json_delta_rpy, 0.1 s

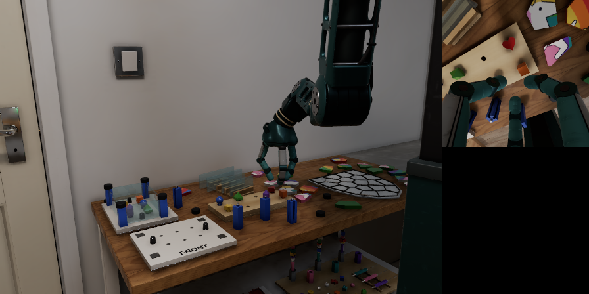R 391 -174 85, 0 1 -100, -93 -38 0, 30, tips 0 -23 152, 20 12 152, -20 12 152. Base. Camera -234 516 381, 77 -60 -22, -62 -78 -3

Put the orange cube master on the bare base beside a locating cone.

{"arm": {"position": {"x": -0.3, "y": -2.5, "z": -7.9}}}
